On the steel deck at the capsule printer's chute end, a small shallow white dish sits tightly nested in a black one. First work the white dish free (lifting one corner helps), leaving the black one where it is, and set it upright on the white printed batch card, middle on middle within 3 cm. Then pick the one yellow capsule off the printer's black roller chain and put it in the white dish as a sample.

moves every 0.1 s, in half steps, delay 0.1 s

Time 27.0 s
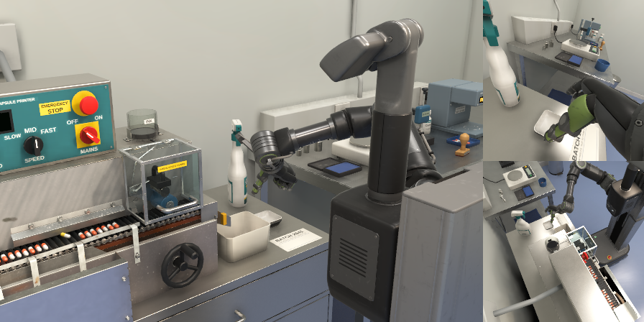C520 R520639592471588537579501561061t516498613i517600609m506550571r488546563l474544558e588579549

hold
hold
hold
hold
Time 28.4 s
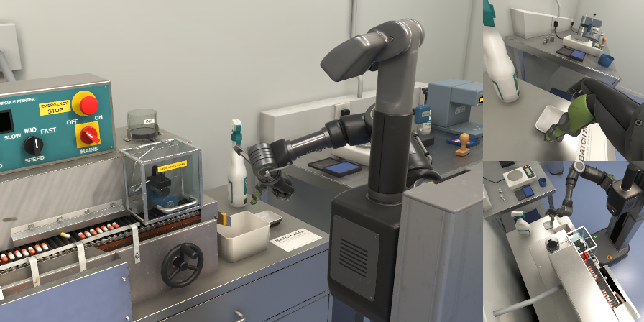C520 R519647593471588537580501561061t516498613i517600609m506550571r488546563l474544558e585584551

R493550503
R498542502
R500538500
R498532500
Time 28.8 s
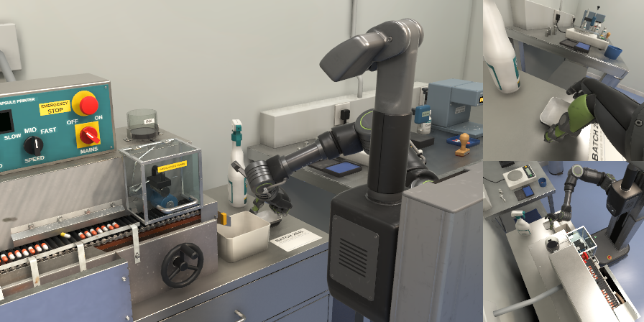C520 R518658595471588537580501561061t516498613i517600609m506550571r488546563l474544558e581588552

R498520498
hold
hold
hold
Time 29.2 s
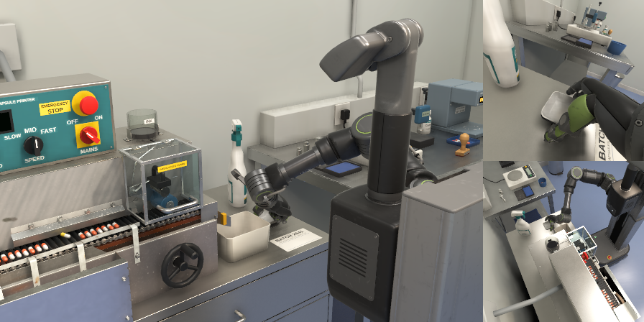C520 R517663595471588537580501561061t516498613i517600609m506550571r488546563l474544558e579590553

hold
R503496496t500503500i500498501
R505496497t500508500i499493502
Rt500512500i499490503
Rt500511500
Rt500504500i500493502
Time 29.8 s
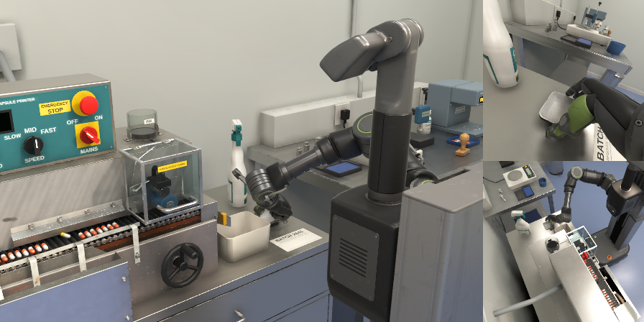C520 R518662595471588537580501561051t516505614i517595610m506550571r488546563l474544558e580590553

Rt500499500i500501500
Rt500504500i500498501m500500499r500500499l500500499
Rt500506500m500499497r500500498l500500498
Rt500507500i500496501l501500498
Rm500500497r500500498l501500498
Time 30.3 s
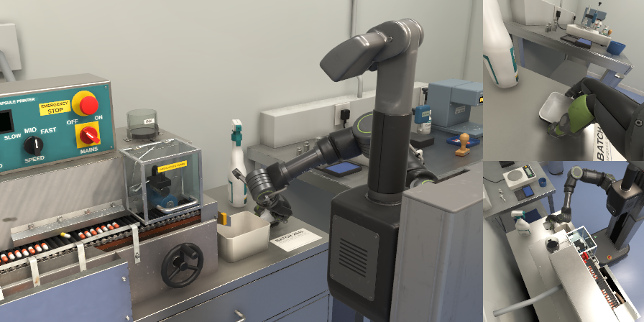C520 R518662595471588537580501561046t516509613i517592611m506550570r488546563l474544557e580590553

R500488498m500500497r500500498l501500498
R501468496t501505500i501495501r500500498l500500498
R505454491i500495501m500500498r500500498
R513454480m500500498r500500498
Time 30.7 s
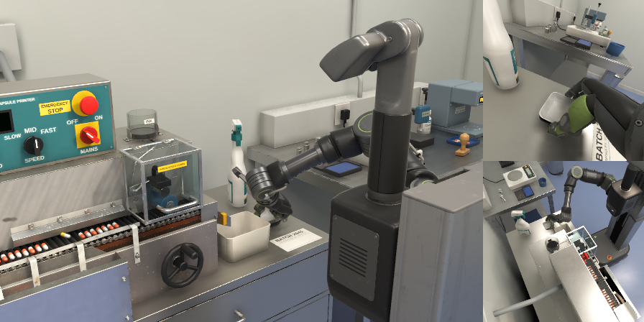C520 R518660595471588537579501561045t516510613i517592611m506549566r488546560l475544555e581589553

R521462469
R526472461
R523482467
R513492482
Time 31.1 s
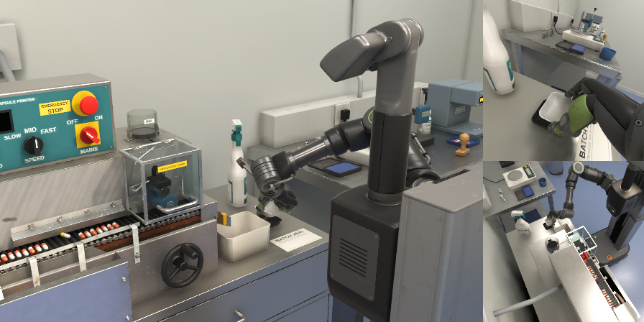C520 R522653590471588537579501561045t517509613i516591611m506549564r488546559l475544554e586584552

hold
hold
hold
R520502473
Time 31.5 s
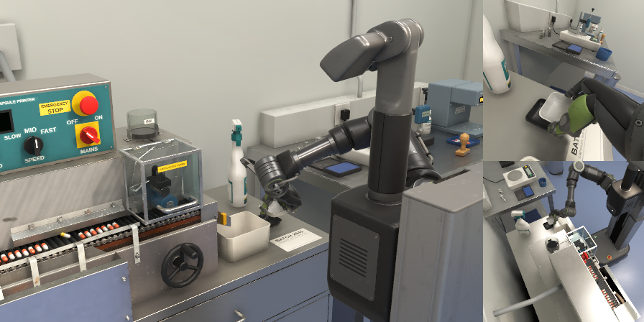C520 R523652588471588537579501561045t517509613i516591611m506549564r488546559l475544554e588584551

R542506448
R556510434
R558514436
R549526445
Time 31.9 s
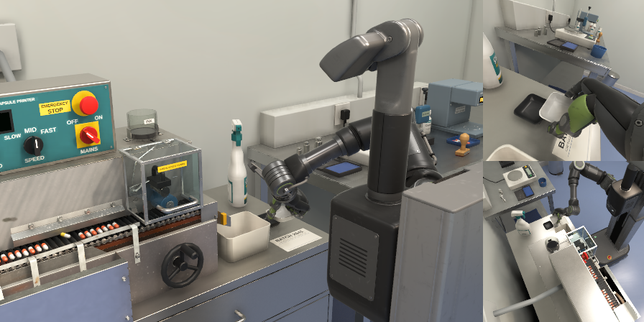C520 R530653581471588537579501561045t517509613i516591611m506549564r488546559l475544554e593583551

R537536457
R520540475
R508536487
R501528494
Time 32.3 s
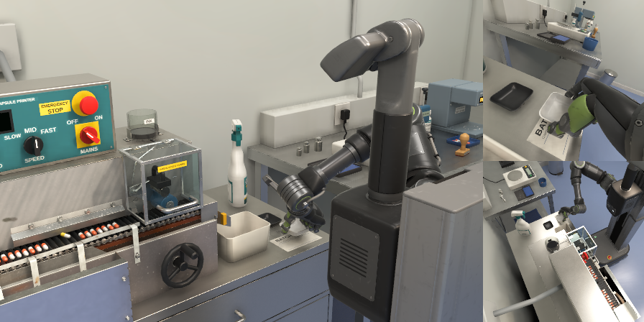C520 R537659572471588537579501561045t517509613i516591611m506549564r488546559l475544554e596584551

R500522498e493514507
hold
R500504498
Rt499506500m500501500r500501499l500501499
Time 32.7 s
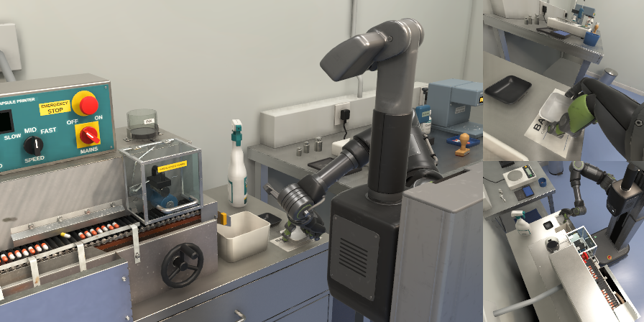C520 R538664572471588537580501561045t517509613i516591611m506549564r488546559l475544554e595586553

hold
hold
Rt500505500i501497501
Rt500502500i501500500m500500501
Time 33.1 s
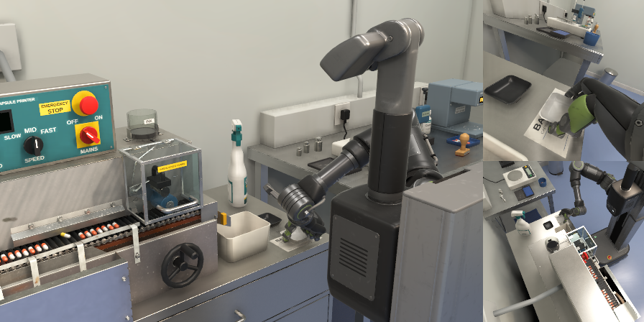C520 R538664572471588537580501561045t515510613i516591611m506550564r488547558l474545553e595586553

Rt500496501i500504499m500500503r500500502l500500501
Rt501491500i500508498m500500505l500499502
Rt501491500i500508498m500500505r500498503l500499503
Rt501492499m500500504r500498503l500500503
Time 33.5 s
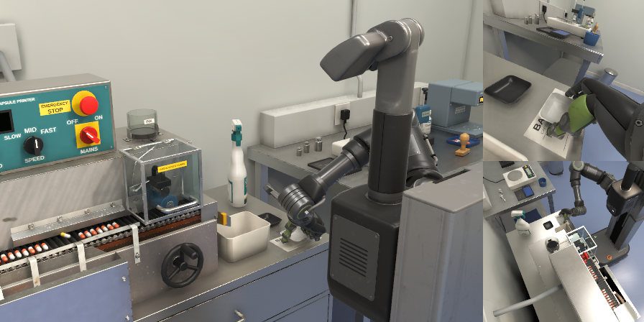C520 R538664572471588537580501561053t516504614i517596610m506550568r488547559l474544554e595586553

Rr500499503
Rr500501503l500500502
Rt500499500
R498494498
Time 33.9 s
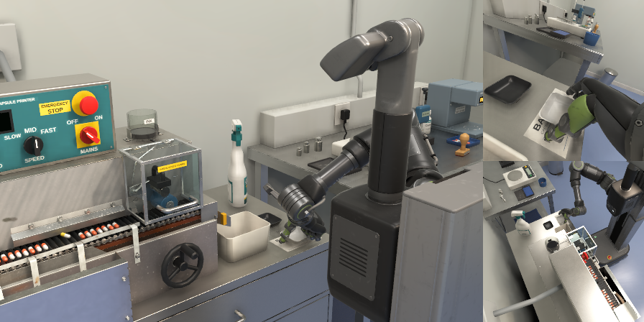C520 R538664572471588537580501561061t516498613i517600609m506550571r488546563l474544557e595586553

R498482498e500484500
R498466498e500466500
R498450498e500452500
R500440498e504448499
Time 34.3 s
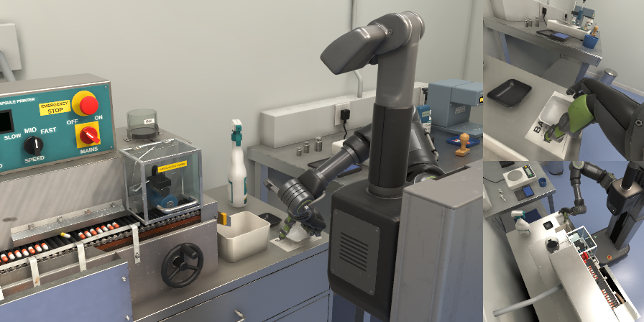C520 R538660572471588537579501561061t516498613i517600609m506550571r488546564l474544558e595583553

R500440498e504448499
R500446498e502450498
R498454498e498454500
R498460498e496456501
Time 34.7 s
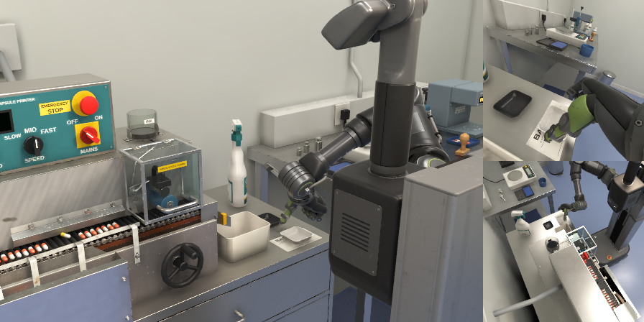C520 R538649572471588537580501561061t516498613i517600609m506550571r488546564l474544558e596573552

R498470498e493464503
Re494476501
hold
hold
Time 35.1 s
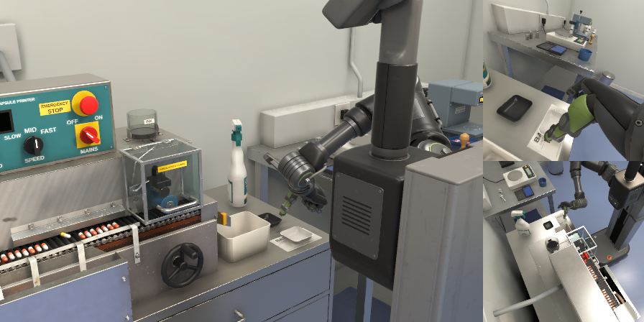C520 R538644572471588537579501561061t516498613i517600609m506550571r488546564l474544558e595566553

hold
hold
R489460480500484500500t500505500i500497501
R477424462500468500500t500509499i499493502
R471404449501460496500t500512494i499490497
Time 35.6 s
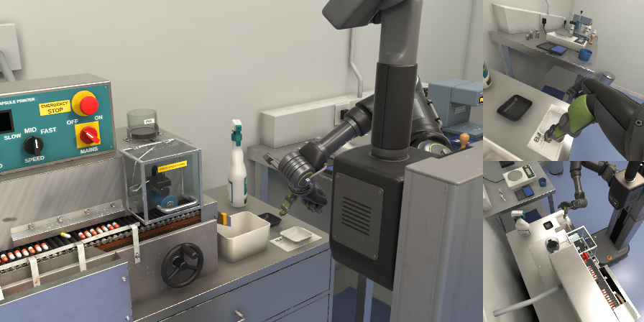C520 R537642571470588536578501563060t516499613i517600609m506550571r488546564l474544558e595565552

R469414447501460492500t501512489i500491495
R467430451502460488500t502513486i502490488
R465442452502460486500t502511488i503491489
R467452453505462482500t501510493i502491492
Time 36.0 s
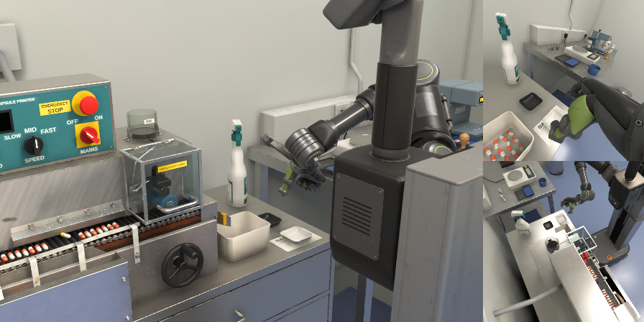C520 R531626561465590528558498581038t517514604i517586605m506550571r488546564l474544558e601558548

R467456453505464482500t500509497i501491497
R466458455505464481500t500512499i501490499
R466458455503464482500i501489500
R466460455503462480500t500507500i501490499e488484488
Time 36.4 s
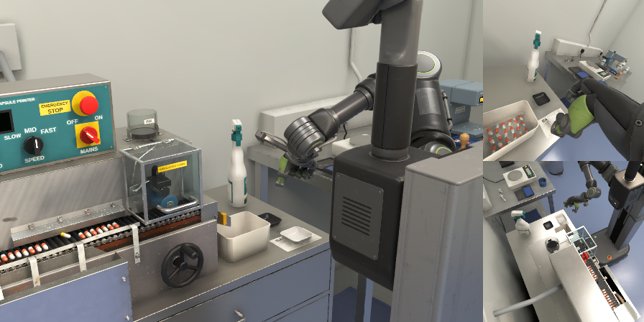C520 R525617552470593522535490593020t518526597i520575598m506550571r488546564l474544558e598553544

R469460453503462480500t500504500i501495500e487486490
R469460453505462481500t500504500i501497500
R466458455505464482500t500496499i500498499
R463460452505464482500t501498498i501495498m500500498r500500498l500500499
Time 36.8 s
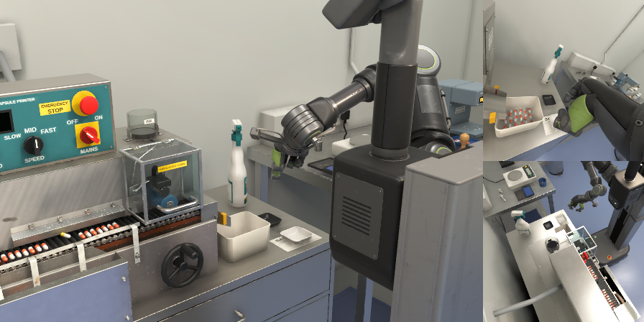C520 R519609543478596518509484598008t518534598i521566597m506550571r488546564l474544558e596549542

R461460450505462482500t500501500i500499500m500500499r499500500l500500501
R459462449506462485500t500503501m500500501r500500501
R459462447506462487500m500500501r500500501l500500501
R456464445508462487500t500499500i500500499
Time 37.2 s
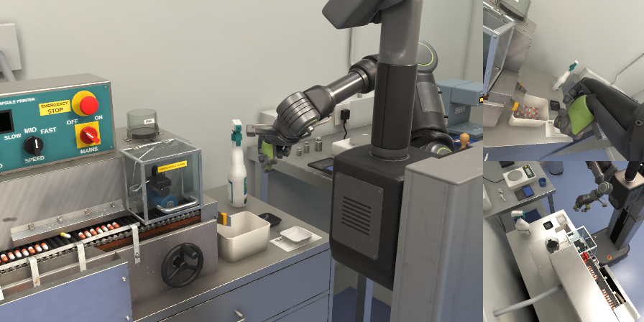C520 R512602534485597516483481597007t519534597i521564597m506550570r488546563l474544558e592546539

R454466445508462487500t500502498i500497499m500500498r500500498l500500498
R450468444510462489500t500501500i500501500m500501500r500500499l500500499
R446468441509460491500m500500501r500500501
R444470439511460494500m500500501r500500501l500500501
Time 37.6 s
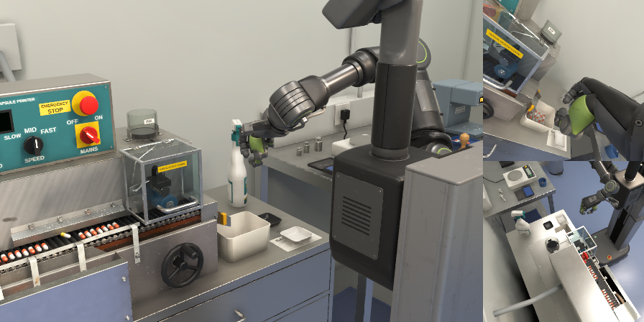C520 R504595524489598519457478588005t519535597i521563596m506550570r488546563l474544557e586543535

R443470437511460494500
R441472437511460496500
R441472437511460496500
R440474439511460496500
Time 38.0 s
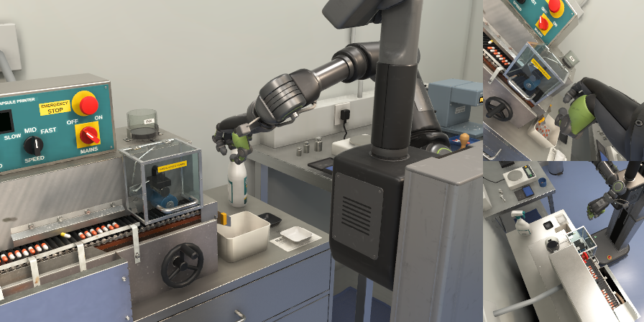C520 R492589512488597523434475571006t519535598i521565597m506550571r488546564l474544558e578541530

R440476439511460496500
R436482442510460498500
R433488450512460498500
R428494457514460498500
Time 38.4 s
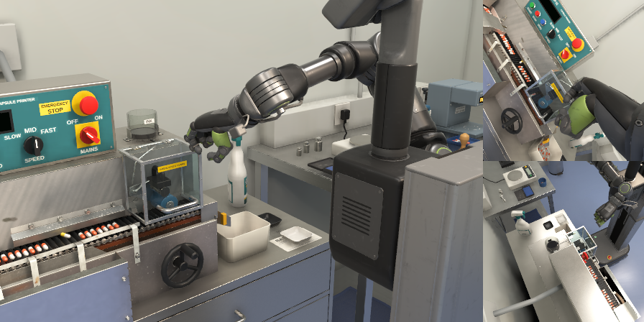C520 R481585501485595527417473549006t519535598i521565597m506550571r488546564l474544558e570541526

R423500462514460498500
R420510470514462498500
R415518475514462498500
R410526483516462500500
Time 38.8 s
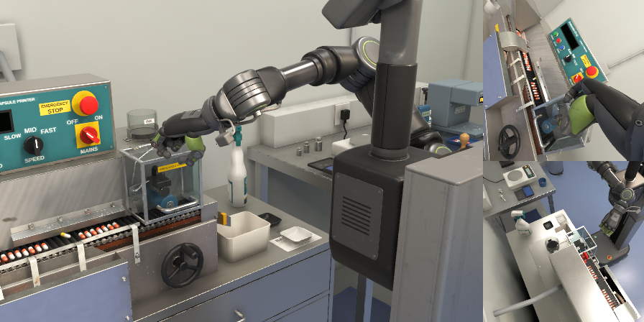C520 R466584493480593531407472523006t519535598i521565597m506550571r488546564l474544558e561544523

R406532490516462500500
R404536496516462500500
R409536499516464500500
R439526499510476501500
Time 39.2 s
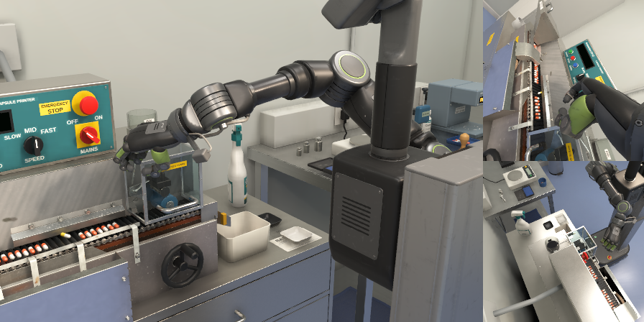C520 R448590490473590535404472496006t519535598i521565597m506550571r488546564l474544558e551551520

R474512500
hold
hold
hold
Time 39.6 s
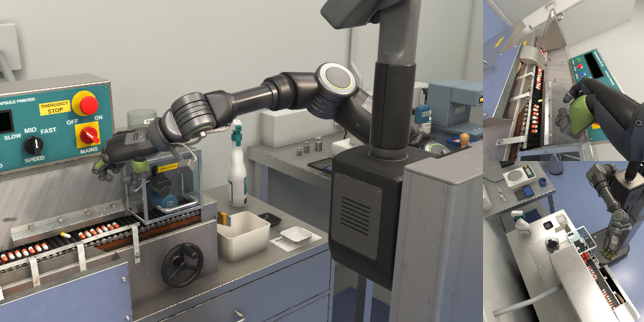C520 R439593490469588536405473484006t519535598i521565597m506550571r488546564l474544558e546556518

hold
hold
R502500502
hold
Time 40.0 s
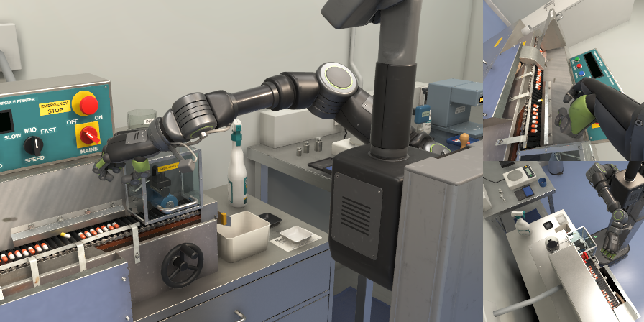C520 R440593490468588536405472485006t519535598i521565597m506550571r488546564l474544558e546555518

hold
hold
R502500498i501498501
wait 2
Ri501499501
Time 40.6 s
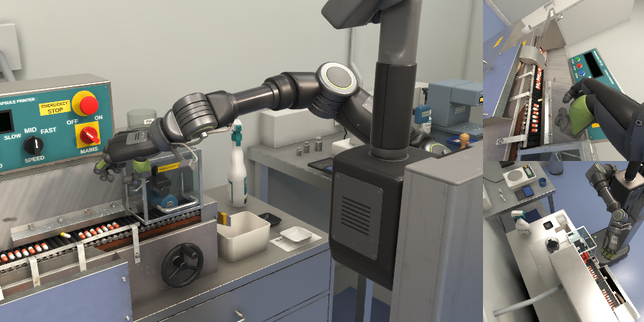C520 R440594491468588536405472485005t519535598i522564598m506550571r488546564l474544558e546555519

Ri501504502
hold
hold
Ri501504502
Ri501504502
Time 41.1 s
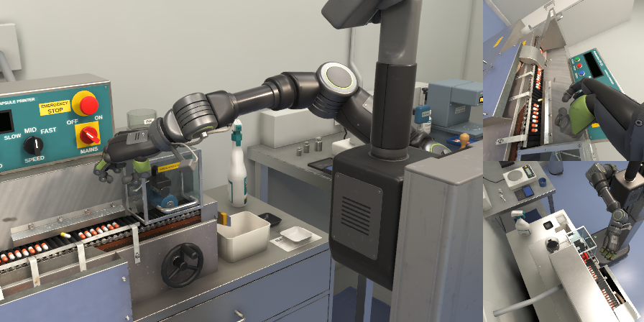C520 R440594491468588536405472485007t519536598i523567600m506550571r488546564l474544558e546555519

hold
Ri501504501
Ri500504501
Ri500504501
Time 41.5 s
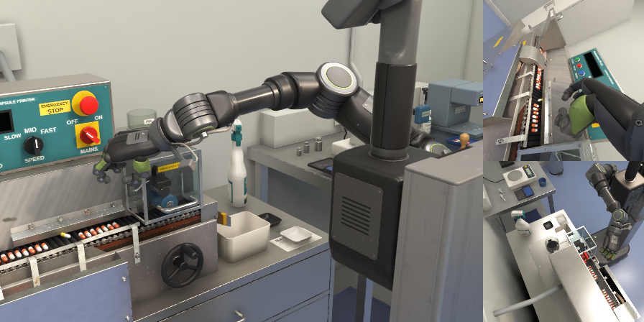C520 R440594491468588536405472485009t519535598i524571602m506550571r488546564l474544558e546555519

Ri500504501
Ri500504501
Ri500504501
R502498498i500504501
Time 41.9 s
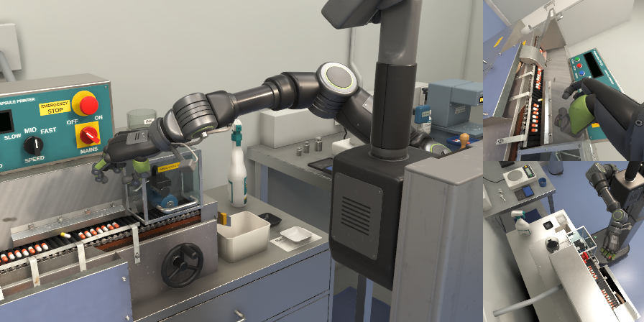C520 R440594491468588536405472485011t519535598i524576603m506550571r488546564l474544558e546555519

Ri500504501
Ri501504501
Ri501504501
Ri500504500
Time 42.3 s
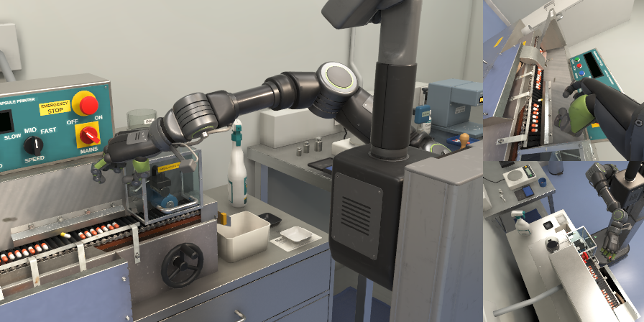C520 R440593491469588536405472485014t519535598i525581604m506550571r488546564l474544558e546555519

Ri500504500
R498496500502500502500i500504500
R494492499501498506500i500504500
R488488496501498510500i500504500
R484484496500496514500i500504500e497508504
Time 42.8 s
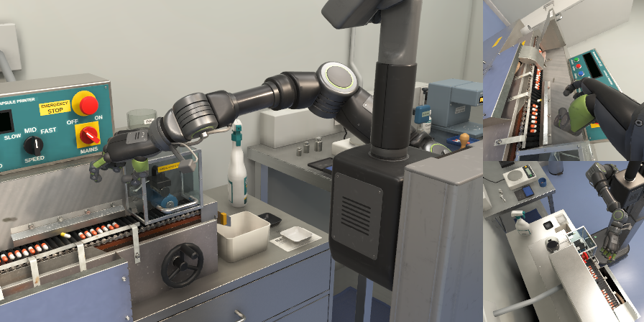C520 R439593491467587536406471484017t519535598i525587605m506550571r488546564l474544558e546555518

R479478493499496518500i500504500e495510503
R475472490499494522500i500504500e495510505
R472468486498492526500i500503500e495508503
R472466482498488528500i500503500e495508503
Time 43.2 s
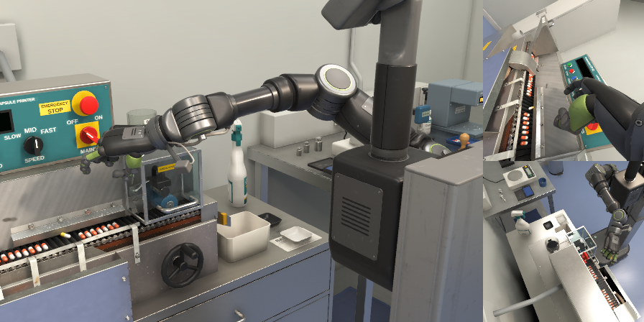C520 R435589489457583535410461482019t519535598i525591605m506550571r488546564l474544558e546557519

R473462476500484530500e495510503
R474460470499480532500i500502500
R477458462499478532500
R482460457497474532500i500501500
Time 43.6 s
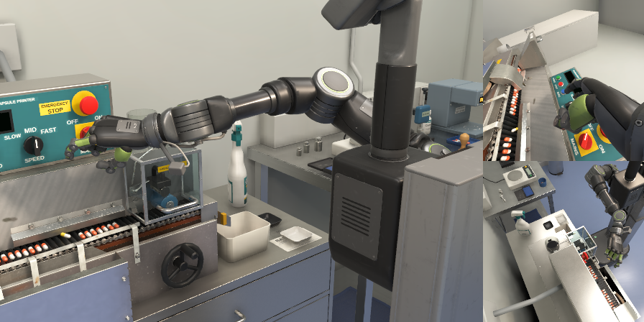C520 R429582485438573529422444474021t519535598i525594605m506550571r488546564l474544558e545558520

R487464450500468530500i500501500e493512505
R494470445502464527500e495512505
R503478438505462523500i500501500e493512503
R510490435506460517500e493518507
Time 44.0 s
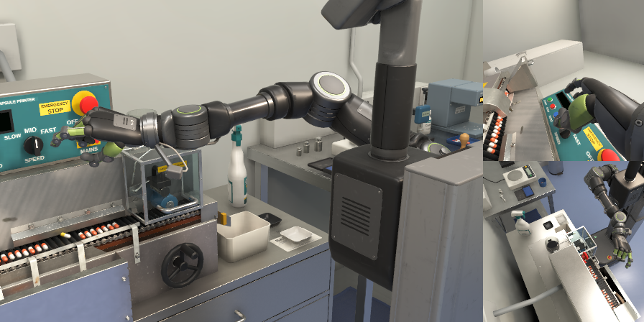C520 R426574475421559515441430460021t519535598i525595605m506550571r488546564l474544558e544561520

R516502434508458513500e493520507
R522514436511458508500e491520507
R527528439516460500500e493522507
R530542446521462495500e491522505
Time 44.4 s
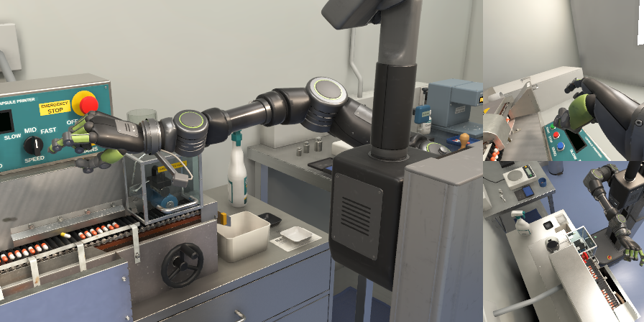C520 R428574462414551495460428443021t519535598i525596605m506550571r488546564l474544558e542564521

R529554458526466492500e491522505
R526566472528472486500e493520505
R524574485531478482500
R522586499535484479500e493520503
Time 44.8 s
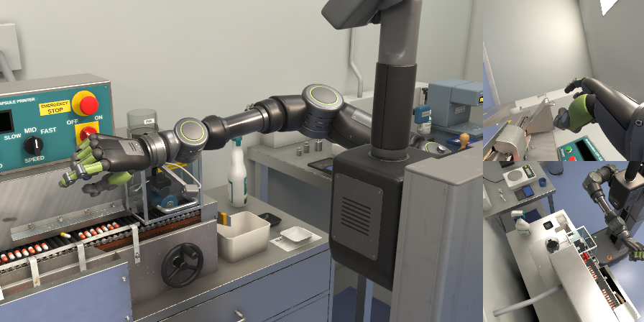C520 R433584453419557484472440425021t519535598i525596605m506550571r488546564l474544558e541568522

R518588515538492477500e491522503
R510578530537500479500e493520503
R504574543539510482500e495518503
R498568554539516486500e494516501
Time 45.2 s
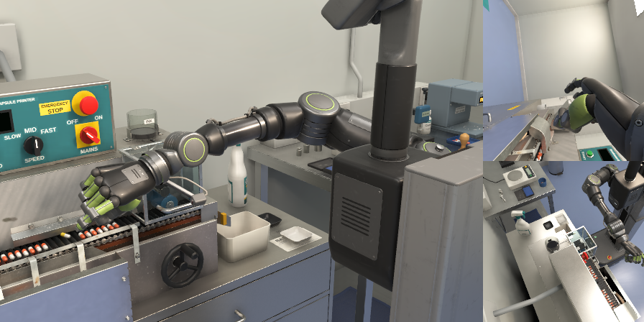C520 R437600455430571494471463412021t519536598i525596605m506550571r488546564l474544558e540572523

R493558562536522487500e496516501
R488546567534526491500e496516499
R485536571533530497500e496514499
R485526571530532500500e496514499
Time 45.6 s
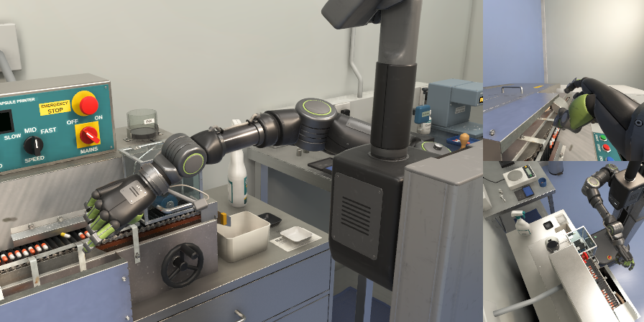C520 R436613468437575520457488411021t519536598i525596605m506550571r488546564l474544558e539575523

R485514571528532504500e496516501
R484504566523532507500e496514499
R484498564521532511500e496512499
R485492558518530513500e498510500
